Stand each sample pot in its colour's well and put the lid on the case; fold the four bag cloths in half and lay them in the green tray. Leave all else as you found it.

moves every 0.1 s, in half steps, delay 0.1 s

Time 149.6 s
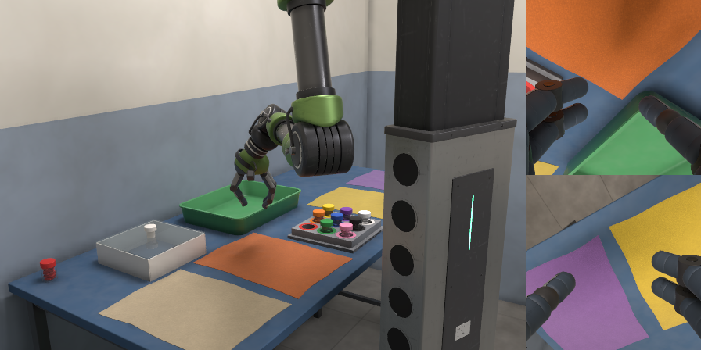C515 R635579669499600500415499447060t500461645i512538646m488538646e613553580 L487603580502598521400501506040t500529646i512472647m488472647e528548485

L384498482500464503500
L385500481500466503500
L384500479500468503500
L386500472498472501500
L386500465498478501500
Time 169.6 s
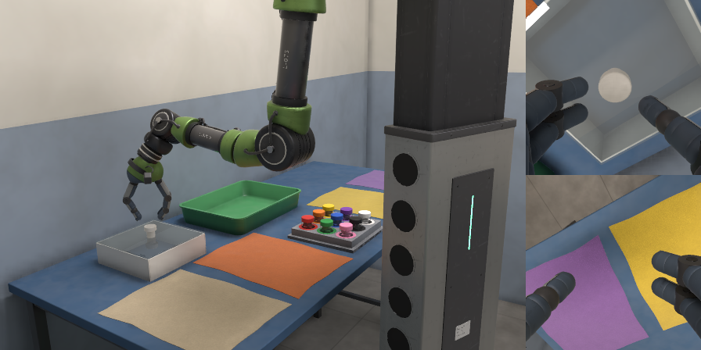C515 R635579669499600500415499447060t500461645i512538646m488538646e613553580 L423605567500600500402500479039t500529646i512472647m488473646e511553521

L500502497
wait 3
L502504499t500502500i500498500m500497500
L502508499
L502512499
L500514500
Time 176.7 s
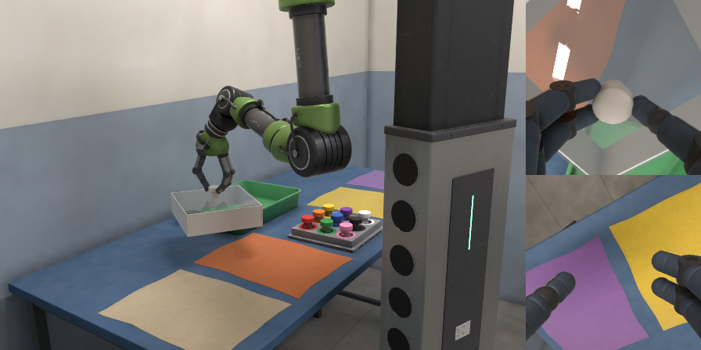C515 R635579669499600500415499447060t500461645i512538646m488538646e613553580 L469592582499600499409499542022t500521645i512482646m488483646e527552501

L582500527502532499500
L584498526500532497500
L584498526500532497500
L586500521500532500500
L587500520500532500500
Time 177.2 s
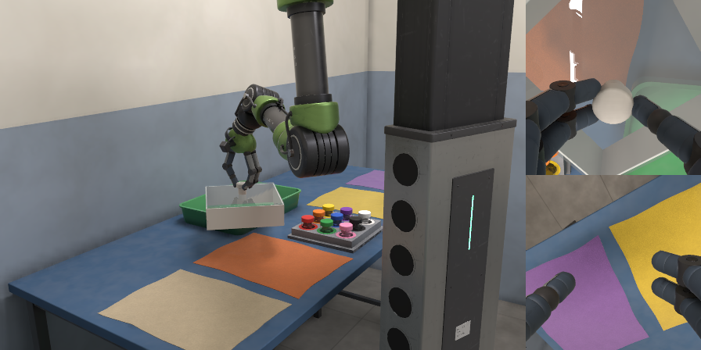C515 R635579669499600500415499447060t500461645i512538646m488538646e613553580 L487592587499600500422500563021t500521645i512482646m488483646e525551495

L588500517502532499500
L588500517500532497500
L588500517500532497500
L589500519500530497500
L589500519502530499500
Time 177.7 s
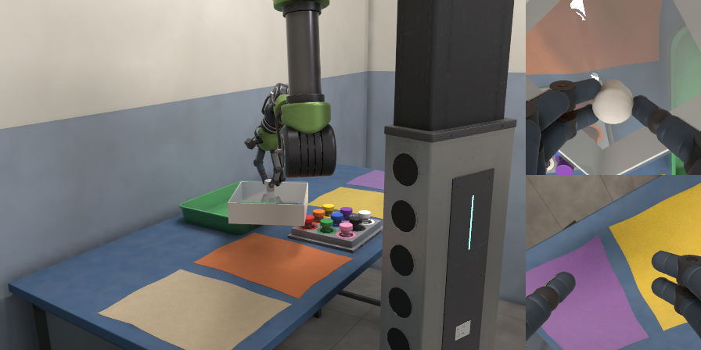C515 R635579669499600500415499447060t500461645i512538646m488538646e613553580 L506592592499600500439500580022t500521645i512482646m488483646e519551493

L588500517500530500500
L588500517500532500500
L589500519499532498500
L589500519500532497500
L589500519500530497500t500481493i500517493m500517493
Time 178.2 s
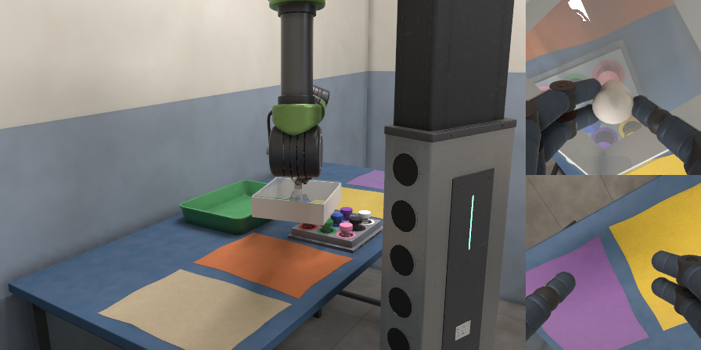C515 R635579669499600500415499447060t500461645i512538646m488538646e613553580 L524592596499600500458500591022t500521645i512482646m488483646e516552496

L588500517502530499500
L588502517502528499500
L584508516500524500500
L578516515
L561530510499508498500
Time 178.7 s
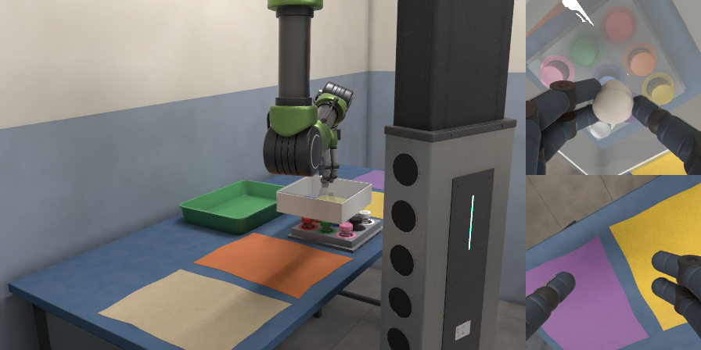C515 R635579669499600500415499447060t500461645i512538646m488538646e613553580 L545593600499600500478500598021t500521645i512482646m488483646e515553505

L539546505
L518552501
L506546498502500499500
L502532499
hold
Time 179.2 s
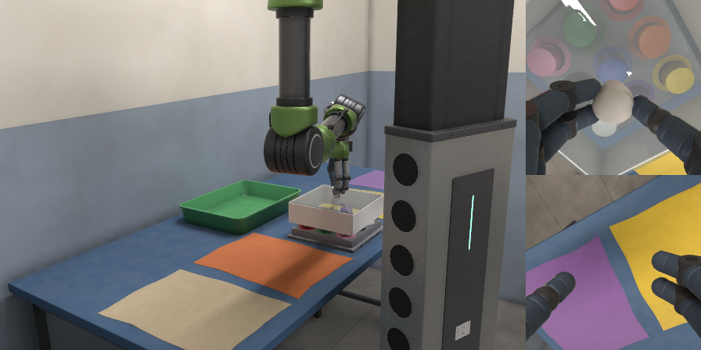C515 R635579669499600500415499447060t500461645i512538646m488538646e613553580 L550602601499600500480500598021t500521645i512482646m488483646e515553507

L499506498
hold
hold
hold
hold
hold
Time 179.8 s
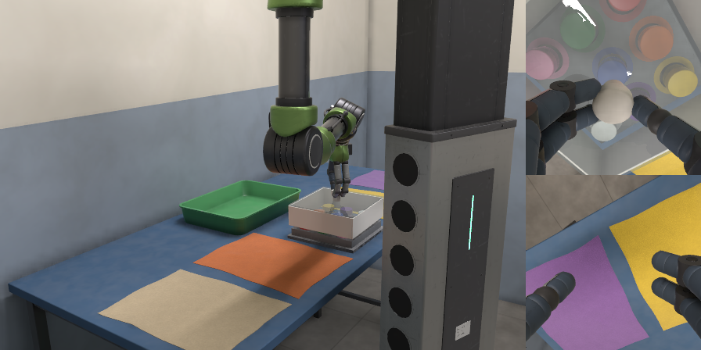C515 R635579669499600500415499447060t500461645i512538646m488538646e613553580 L550603601500600500479500598021t500521645i512482646m488483646e515553507

L502502499499500498500
L502504499497500500500
L503506500
L502506499
L502508499
L500508497
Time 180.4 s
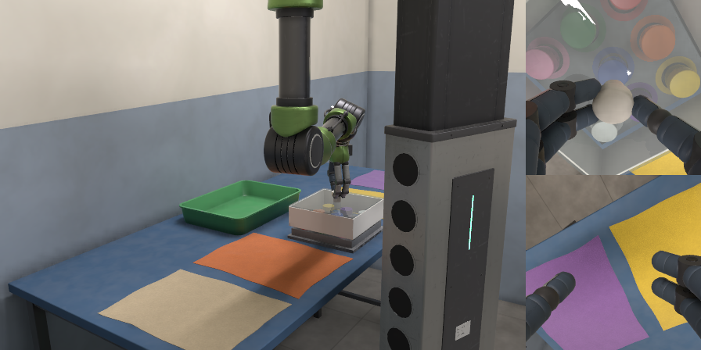C515 R635579669499600500415499447060t500461645i512538646m488538646e613553580 L550604601500600499479501598021t500521645i512482646m488483646e515553507

L500510497
L500510500
L500512500
L500512500
L500514497
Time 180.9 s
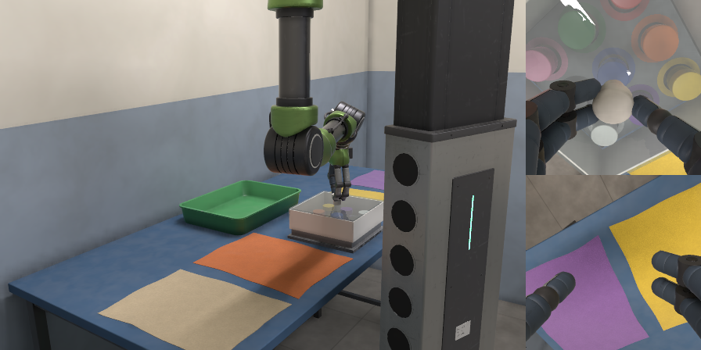C515 R635579669499600500415499447060t500461645i512538646m488538646e613553580 L550607601500600499480501598021t500521645i512482646m488483646e515553507

L500514497
L500514497
L500512500
L500510500
L500508500
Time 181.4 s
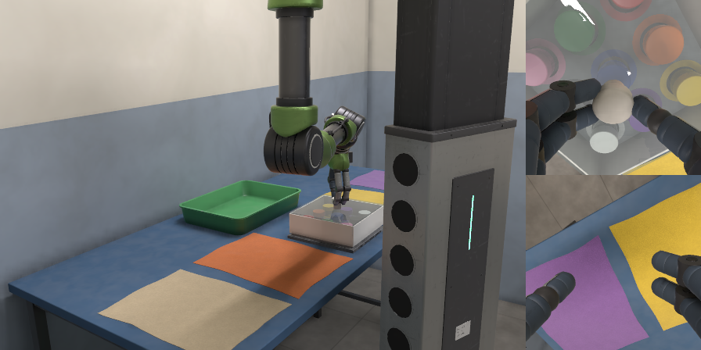C515 R635579669499600500415499447060t500461645i512538646m488538646e613553580 L550609601500600499480501598021t500521645i512482646m488483646e515553507

L499508498
L500508497
L500506497
L502506499
L500508500
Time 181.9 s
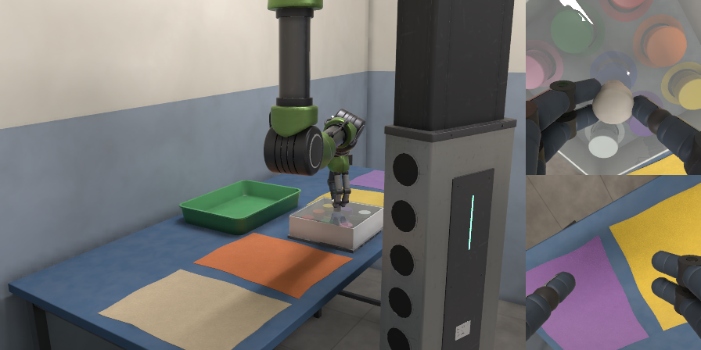C515 R635579669499600500415499447060t500461645i512538646m488538646e613553580 L550611601500600499479501598021t500521645i512482646m488483646e515553507

hold
L500500500t500482494i500518492
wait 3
L500500497
hold
L500504497
L500506500
L499510498
hold
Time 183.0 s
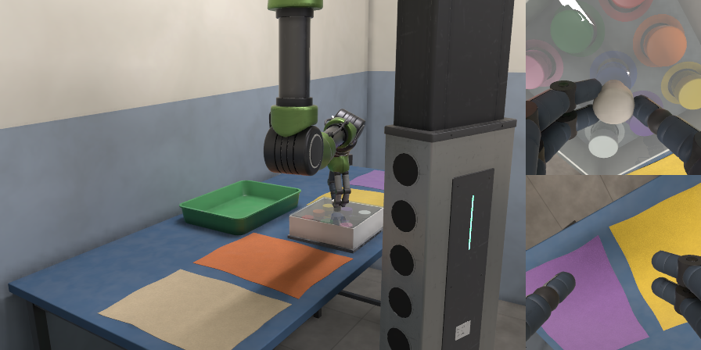C515 R635579669499600500415499447060t500461645i512538646m488538646e613553580 L550611601500600499480501598021t500522645i512483646m488483646e515553507

L499512498
hold
hold
hold
hold
hold
L499510498
hold
hold
hold
L500500500500500500500
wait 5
L500500500
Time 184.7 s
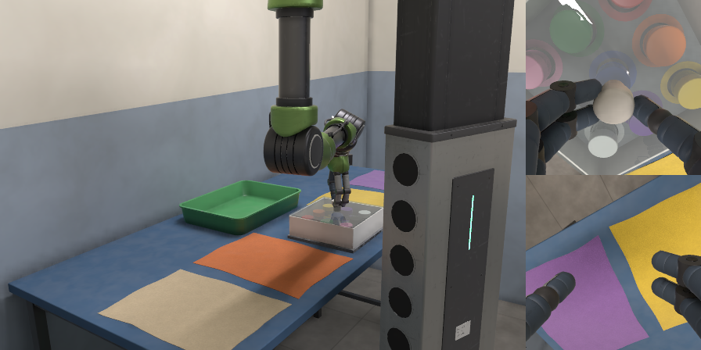C515 R635579669499600500415499447060t500461645i512538646m488538646e613553580 L550611601500600500480500598021t500522645i512483645m488483646e515553507

hold
L500502500t500487496i500512495m500511496
Lt500496499i500504499m500503499
Lt500501500i500499500m500499500
Lt500502500i500498500m500498500
Lt500503500i500497500m500497500
Lt500504500i500496500m500495500
Lt500507500i500491500m500490500
L500502497t500504500m500492500
hold
Li500498501
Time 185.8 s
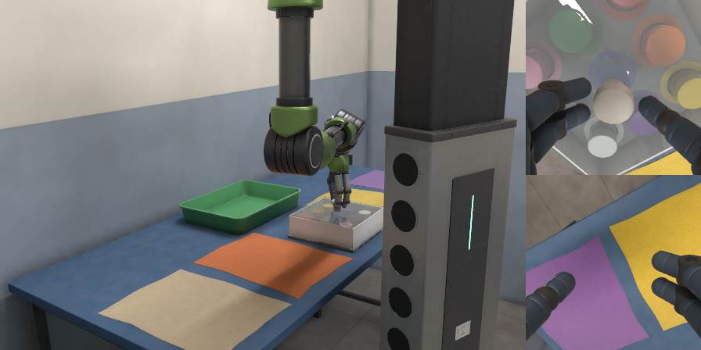C515 R635579669499600500415499447060t500461645i512538646m488538646e613553580 L550611601500600500480500598039t500530645i512473646m488473646e515553507

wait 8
L499502498
hold
hold
R496502498t500501500i500499500m500499500 Lt500501500i500499500m500499500
R482504496500494500500t500502500i500498500m500498500 Lt500505500i500496500m500496500
R464508493500486500500t500510498i500492499m500492499 L499498498
R436514490500476500500t500502500i500499500m500499500 L499488498t500503500
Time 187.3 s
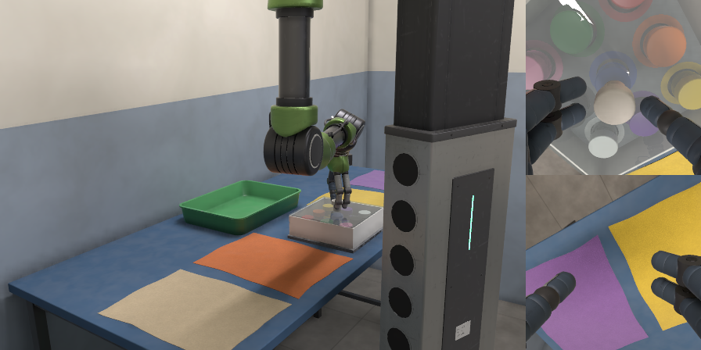C515 R634580669499600499416499446057t500462645i512537646m488537646e613553578 L550611601500600500480500598046t500532645i512469647m488469646e515553507

R415518486500468500500t500511498i500492499m500492499 L499476498
R401520481500462500500t500499501i500500501m500500501 L499466498
R395522476500460500500 L496460495
R394522469500458500500 L491460492500498500500
R395522463500458500500 L483466488498494501500
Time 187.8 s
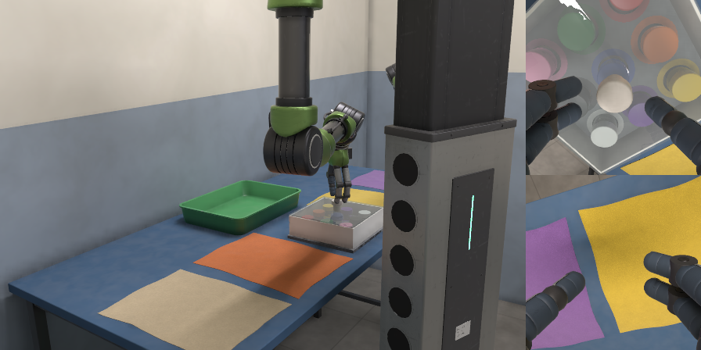C515 R614584665501600499433500426049t500467645i512533647m488533647e613554570 L549604600500600500480500598049t500534645i512467647m488468646e514553506

R398522458501458502500 L471476482500492500500
R401520456501458502500 L461484477500490500500
R406520449500456503500 L454492470500488500500
R410520444498456501500 L452494469500486500500
R415518437498458501500 L450498468500484500500
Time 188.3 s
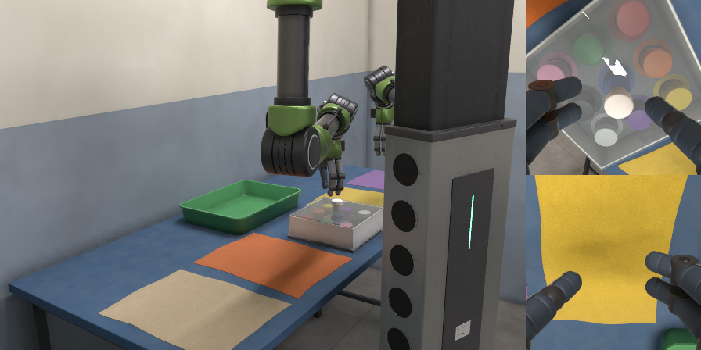C515 R594587657501600500457500410050t500466646i512533647m488533647e617553564 L543599597500600500474500597049t500534645i512467647m488468646e513552502

R418518435501458502500 L450498468500486500500
R425516431500458503500 L448498467500486500500
R430516428500458503500 L448498467498486501500
R436516426498458501500 L451498470500486500500
R439516423500456503500 L452500472500486500500
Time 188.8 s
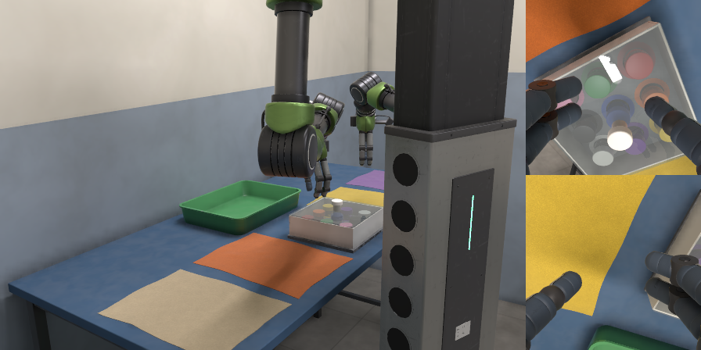C515 R575591641501600500491500400050t500466646i512533647m488533647e626551557 L531598589501600499462501593049t500534645i512467647m488468646e512550490

R445516421498456501500 L455500472501486502500
R451514419498456501500 L459500474501488502500
R456512418498458501500 L462500474498490501500
R461512419500458503500 L464498477498490501500
R468512421500460503500 L468500479500490500500
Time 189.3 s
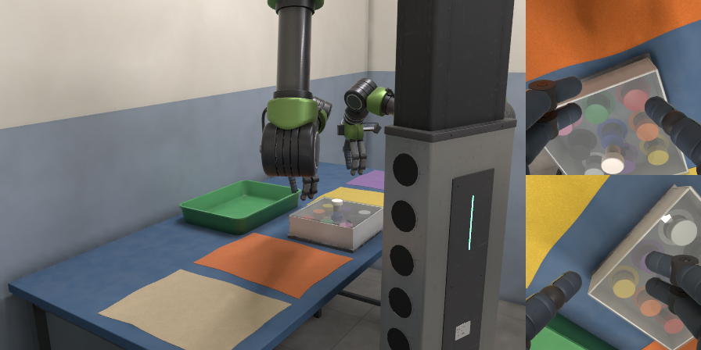C515 R563594624501600500524500403050t500466646i512533647m488533647e637549557 L521598583501600499454501589049t500534645i512467647m488468646e513548483

R477510426498464501500 L472500484501492502500
R484508434498468501500 L476500486501494502500
R487506444498472501500 L479500486500494500500
R489506457498478501500 L483500488
R492506468498484501500 L485502491500496500500
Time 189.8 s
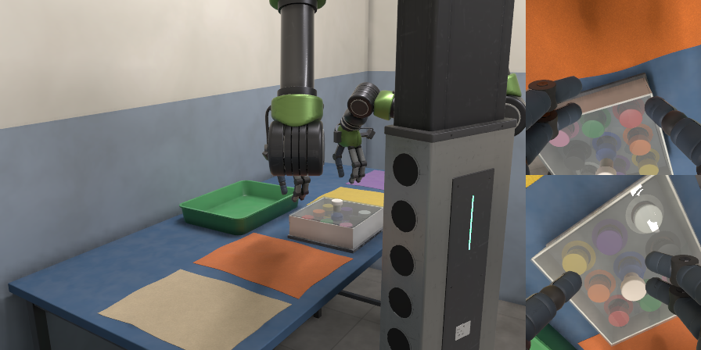C515 R559595609501600501548500412050t500466646i512533647m488533647e646546559 L516597580501600500449501586049t500534645i512467647m488468646e515546479

R495504481
L496502498
hold
hold
hold
B500501504
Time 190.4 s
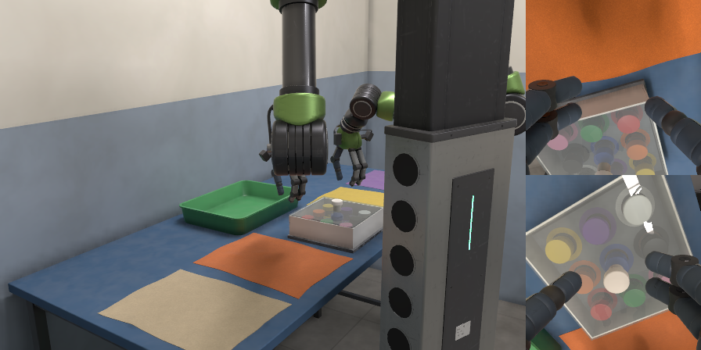C515 R558596606500600500553500415050t500466646i512533647m488533647e647546560 L514597579501600500448500585049t500534645i512467647m488468646e516546478

B499505516
B498511532
B498516547
B497520558
R496502498 B496522564
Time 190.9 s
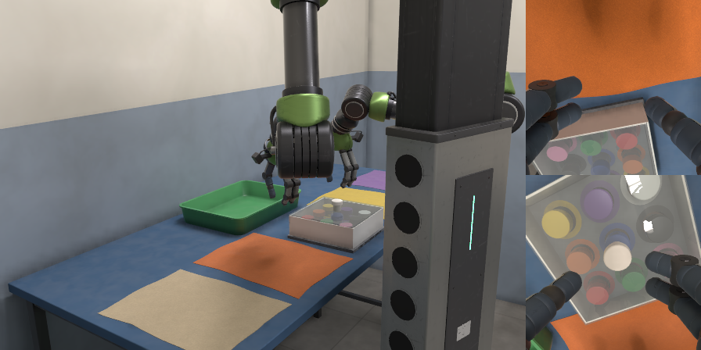C515 R545596600500600500562500421050t500466646i512533647m488533647e637546565 L505597568500600500438500579049t500534645i512467647m488468646e518546466

B496522566
B496521564
B496518556
B497515544
B499510530
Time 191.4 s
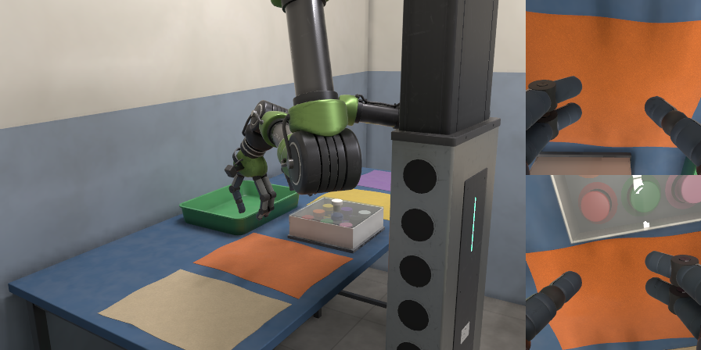C515 R521596582500600500578500438050t500466646i512533647m488533647e620546570 L489597542501600500422500562049t500534645i512467647m488468646e526546447

B500504514
hold
hold
hold
hold
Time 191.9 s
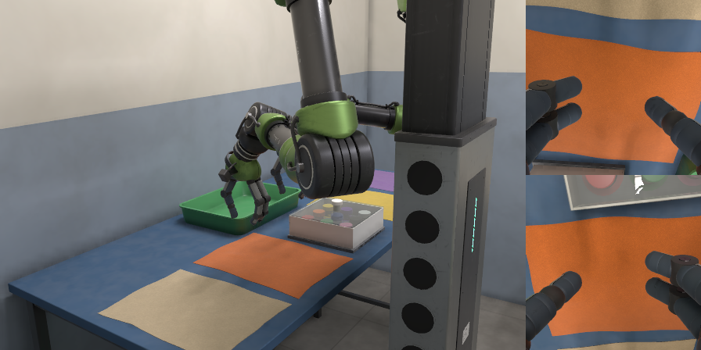C515 R518596580500600500581500441050t500466646i512533647m488533647e618546570 L487597538500600500419500559049t500534645i512467647m488468646e527546445

hold
E493500
E472500
E445500
E427500
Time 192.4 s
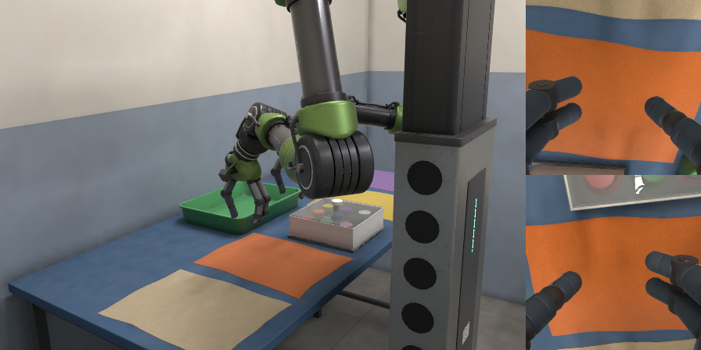C515 R518596579500600500581500441050t500466646i512533647m488533647e618546570 L487597538500600500419500559049t500534645i512467647m488468646e527546445

E430500
E454500
hold
hold
hold
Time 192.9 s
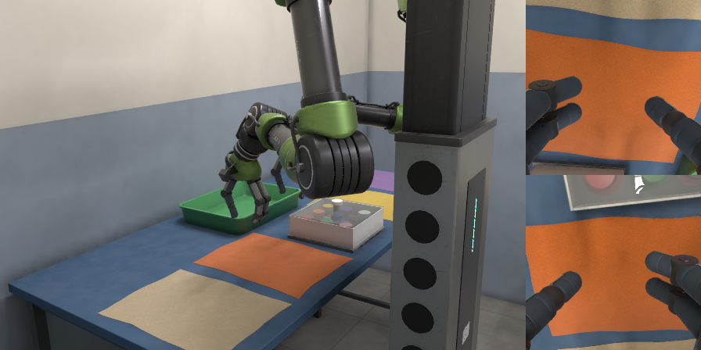C515 R518596579500600500581500441050t500466646i512533647m488533647e618546570 L487597538500600500419500559049t500534645i512467647m488468646e527546445

hold
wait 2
R502518499 L500518500
R502536499 L501534502
R502560499 L501556502
R500576497 L501572502
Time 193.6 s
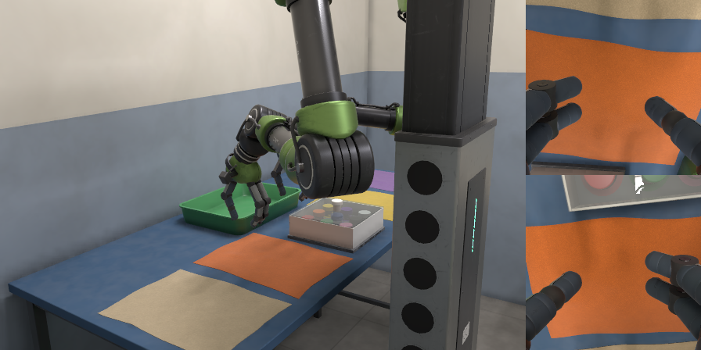C515 R518599579500600500581500441050t500466646i512533647m488533647e618546570 L487601538500600500419500559049t500534645i512467647m488468646e527546445

R502586496 L501584502
R502590496499500498500 L501586502
R503590498 L501586502500500500500
R502586499 L501582502
R502578499 L501574502499500498500
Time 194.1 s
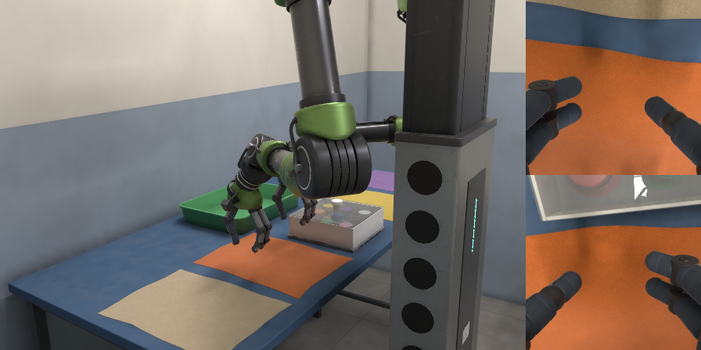C515 R518618579501600500581499441050t500466646i512533647m488533647e616547570 L487619538501600500419501559049t500534645i512467647m488468646e526547448

R500568497 L501564502
R502554496 L501550502
R502540499 L500538500
R502524499 L500524500
hold
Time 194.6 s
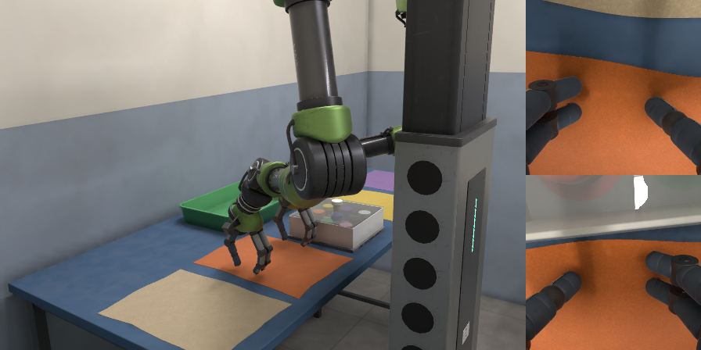C515 R518630578501600500581499441050t500466646i512533647m488533647e614548571 L487630539501600499419502559049t500534645i512467647m488468646e525548450

hold
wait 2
R500504500 L502504499
R500506500 L502506499
R500508500 L500508500
R500508500 L500508500
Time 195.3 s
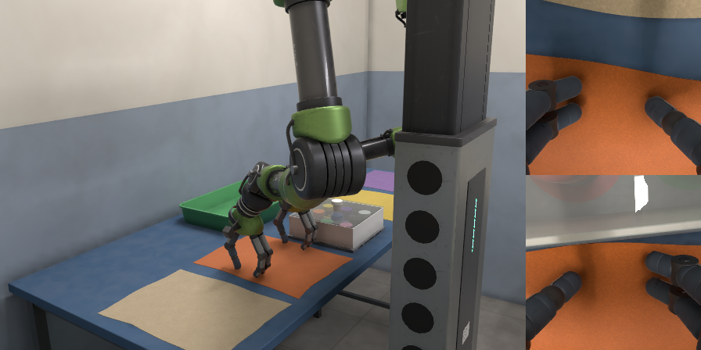C515 R518631578501600500581499441050t500466646i512533647m488533647e613548571 L488631539501600499419502559049t500534645i512467647m488468646e525548451

R500508500 L500508500
R500508500 L500508500
L500508500
L500510500
hold
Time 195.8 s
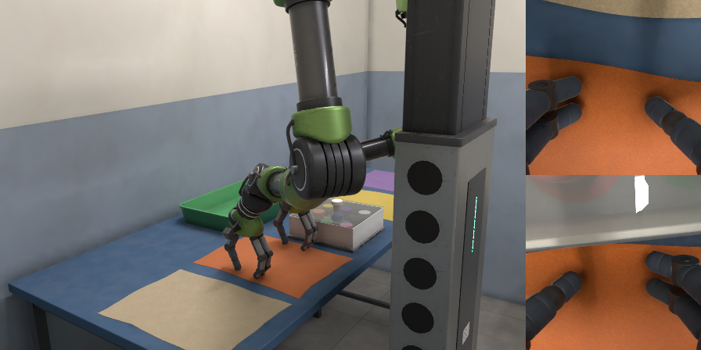C515 R518632578501600500581499441050t500466645i512533647m488533647e613548571 L487632539501600499419501559049t500534645i512467647m488468646e525548451

L502508499
Ri500500499m500500499
L502506499t500501500
Rt500499500
Ri500499500 Lt500501501
hold
Rm500500501 Lt500501501
Rt500498501 Li500499500
Rt500503501i500496501m500497501 Lt500496500i500504500m500504500
Rt500504500m500495500 Lt500495500i500505500m500505500
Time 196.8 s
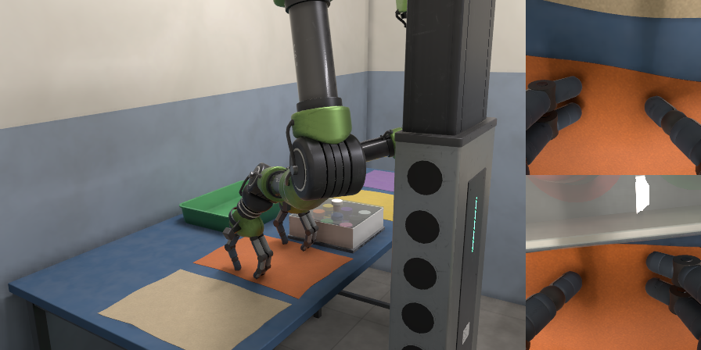C515 R518632578501600500581500441049t500467646i512533646m488533647e613548571 L488632539501600499419501559048t500533646i512468646m488468646e525548451

Rt500505500i500495500 Lt500495500
Rt500505500i500494500m500494500 Lt500494500i500505500m500505500
Rt500505500m500495500 Li500505500m500505500
Rt500501500m500495500 L500508497t500494499i500505500
Ri500499500m500495500 Lt500494499i500505500m500505500
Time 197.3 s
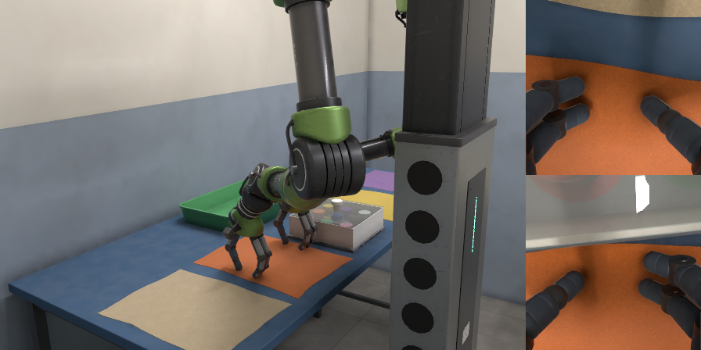C515 R518632578501600500581499441043t500469646i512531647m488526647e613548571 L487632539501600499419501559041t500530646i512470647m488475646e525548451

Rm500495500 Lt500494500i500506500
Rm500495500 Lt500495500m500504500
Rm500495500 Lt500495500i500501500m500504500
Rm500495500 Lt500494500m500504501
R502506499m500495500 Lt500494500m500504501
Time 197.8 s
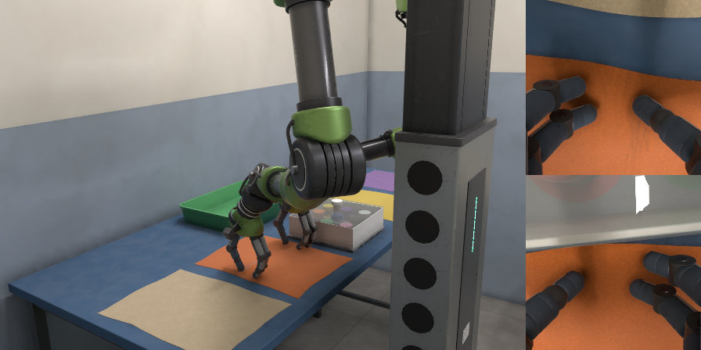C515 R518632578501600500581499441039t500468646i512531647m488518647e613548571 L488632539501600499419502559030t500523646i512470647m488481647e525548451

Rm500494500 Lt500494500i500501500m500505500
Rm500494500 Lt500493499m500507499
R502508499m500494500 Lt500493499
Rm500494500 Lt500493499m500506499
Rm500494500 Lm500505500
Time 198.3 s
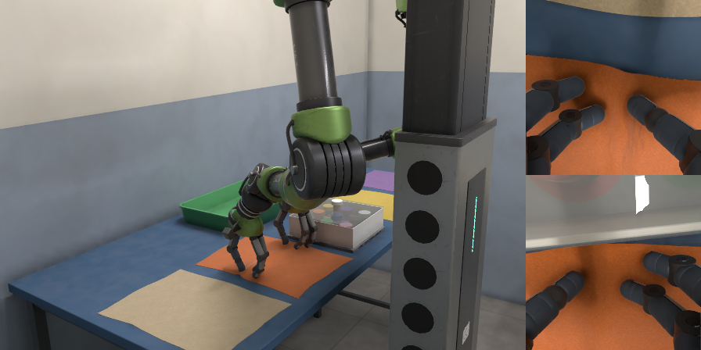C515 R518632578501600500581499441036t500468646i512531647m488511647e613548571 L487632539501600500419501559022t500518646i512469647m488488646e525548451

R502506499m500493500 Lt500494499m500505500
Rt500506499i500496499m500495498 Lt500493499m500505500
Rt500516496i500488497m500488494 Lm500505500
Rt500524492i500481495m500482491 Lt500499500m500505500
Rt500523491i500481494m500482491 Lm500505500
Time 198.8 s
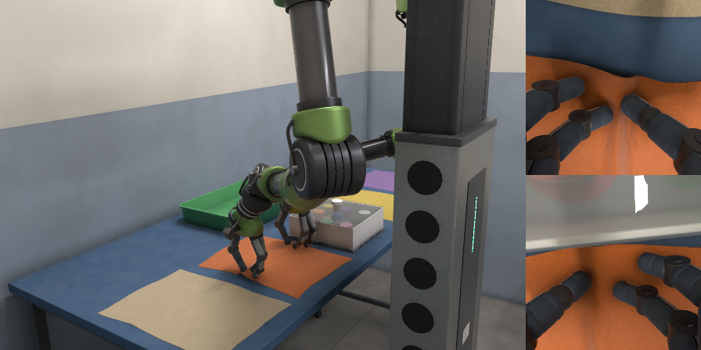C515 R518632578501600500581499441011t500482642i512520645m488500643e613548571 L487632539501600499419501559015t500514646i512469647m488494647e525548451

R500504500t500516494i500485496m500487495 Lm500506500
Rt500510497i500491498m500488496 L500508497t500490496i500507498m500507497
R500508500t500509497i500494499m500487495 Lt500481491i500514496m500513493
Rt500511496i500496499m500486494 Lt500475486i500519494m500518489
Rt500512495i500496500 Lt500478489
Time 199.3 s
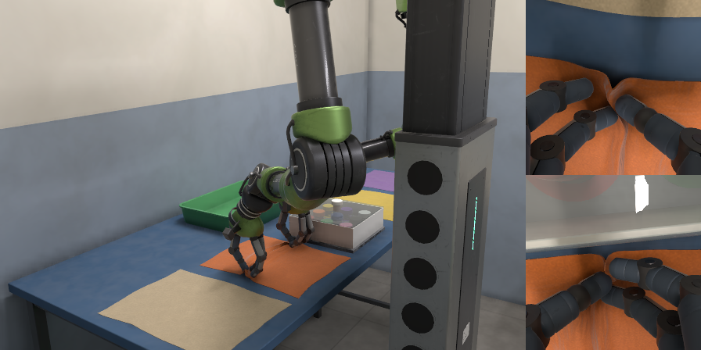C515 R518633578501600500581499441000t500491640i512505641m488495643e613548571 L488632539501600499419501559002t500509643i512482643m488497646e525548451

Rt500512495 Li500508498
R501506502t500512495i500495499 Lm500519491
Rt500513494 L500508497i500503500
R501508502i500495498 Lm500521490
Rt500513494 Lt500480489
Ri500494498 Li500503499
hold
hold
hold
R501506502
hold
R501508502
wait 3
R501506502
L500510497
R501508502
L500508497
hold
hold
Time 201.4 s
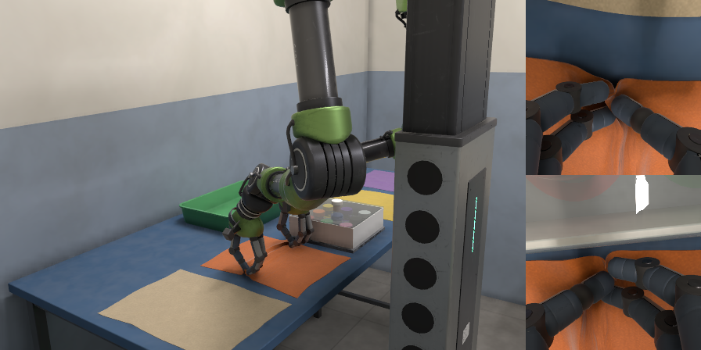C515 R518633578501600500581499441000t500492641i512505642m488495644e613548571 L487632539501600500419501559000t500507643i512488642m488495646e525548451

hold
R501506502
hold
R501508502
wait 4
R501504502t500510495i500497499m500491495 L500506497t500484492i500501500m500517493
R501500502t500496501i500509503m500509501 L500502497t500500498i500492502m500499498
R501498502t500480504i500523504m500527503 L500500497t500520502i500482504m500481501
R503496500t500477504i500525504m500532503 Lt500526503i500480504m500475501
R502496499t500475503i500521502m500528502 L500498500t500525502i500484502m500474501
R502496499t500482501i500514501m500526500 Lt500513501i500489501
Rt500492500i500506500m500521499 L500498500t500507500i500496501m500493500
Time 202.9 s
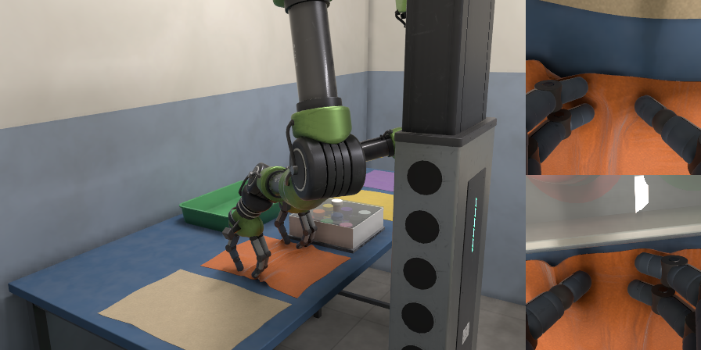C515 R519632578501600500581499441042t500468645i512530646m488524646e613548571 L487632539501600499419502559045t500532646i512469646m488471647e525548451

R500500500i500502500m500518499 Lt500501500i500499500
R500500500t500501500m500512499 Li500501500
Rt500503500i500497500m500498501 L500500500
R500500500t500510499i500492499m500487500 Li500501500
R500500500t500502500i500500501m500495501 L500498500
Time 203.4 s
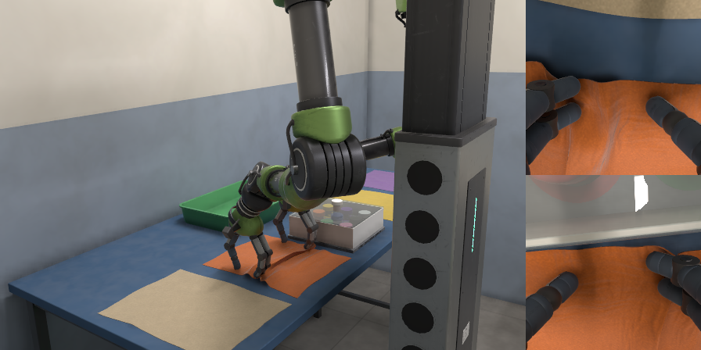C515 R519631578501600500581499441057t500464645i512533646m488542645e614548571 L487631539501600499419502559051t500535646i512466647m488467647e525548451

Ri500502500m500496500
R500498500m500499501
L502500499
hold
L500500500
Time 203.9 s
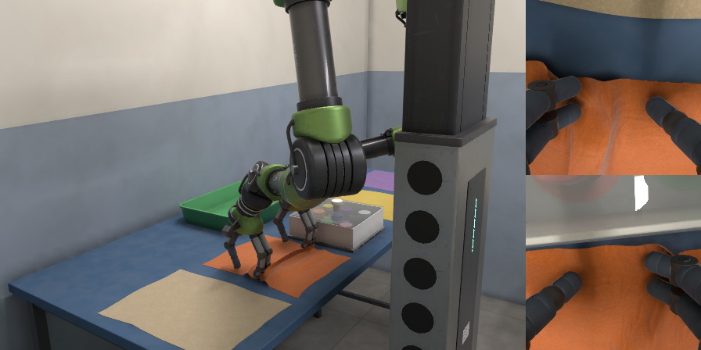C515 R519630578501600500581499441050t500466645i512533646m488533647e614548571 L487631539501600499419502559050t500535646i512467647m488467647e525548450

hold
hold
hold
R499484498 L502484499
R502466496 L505468496
R515460487 L516460488
